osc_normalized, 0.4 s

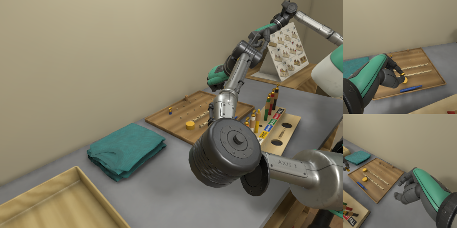R 613 -285 232, -20 54 -82, 94 34 0, 11, tips 15 29 125, 15 65 126, 6 43 74, -10 41 66, -21 39 59. L 549 55 176, 11 -50 -86, -99 -17 -3, 0, tips 16 -37 124, 17 -55 126, 7 -44 65, -10 -42 57, -22 -41 52. Base. Camera 120 687 489, 66 -57 -48, -68 -73 -7

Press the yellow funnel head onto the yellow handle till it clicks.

[0.000, 0.000, 0.000, 0.000, 0.000, 0.000, 0.78, 0.000, 0.000, 0.000, 0.000, 0.000, 0.000, 0.000, 0.000, 0.000, 0.000, 0.000, 0.000, 0.000, 0.000, 0.000, 0.000, 0.001, -0.002, 0.000, 0.000, 0.000, 1.00, 0.000, 0.000, 0.000, 0.000, 0.000, 0.000, 0.000, 0.005, 0.007, 0.000, 0.001, 0.006, 0.000, 0.000, 0.000, -0.159, 0.000, 0.000]
